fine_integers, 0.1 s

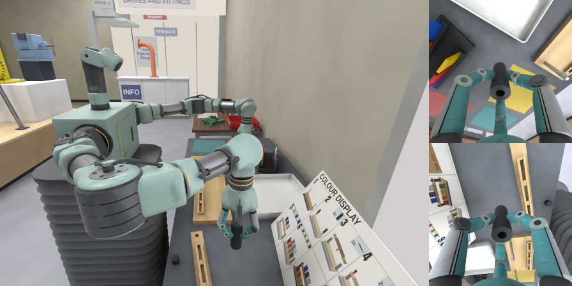R 496 -340 183, 1 0 -100, -77 64 -1, 23, tips 0 -18 146, 18 11 146, -18 10 146. L 632 283 161, 0 0 -100, -50 -87 0, 23, tips 0 18 146, 17 -10 145, -19 -10 146. Base. Camera 406 -779 617, 5 93 -37, 100 -5 1
49593,-34007,18317,-13280,28402,-44,2345,0,-1806,14557,1779,1070,14576,-1761,1019,14551,63173,28330,16103,-30344,8094,-49,2320,0,1810,14587,1652,-977,14536,-1880,-1045,14614,0,0,0

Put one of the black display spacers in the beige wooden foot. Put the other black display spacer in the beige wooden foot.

49320,-28367,20470,-13299,28425,-30,855,0,551,13264,-1238,-714,12381,1288,-584,12465,60829,27385,19880,-30355,8074,-12,873,0,-674,13194,-1302,603,12548,1241,927,12317,-4,1,1
